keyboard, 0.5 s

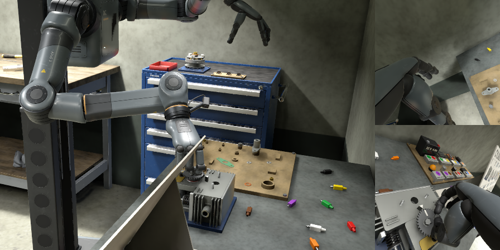R 28 431 911, 5 100 -4, 27 -5 -96, 0, tips 17 35 107, 25 56 109, 6 45 64, -14 43 56. L 211 159 1393, 0 100 0, -100 0 9, 96, tips 17 13 122, 29 -106 123, 6 -107 125, -18 -107 121. Base. Camera 522, 1 32 95, 100 -4 0

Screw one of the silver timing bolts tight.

R> r3 e3 z3 thumb -1 -9 3 index 0 8 3
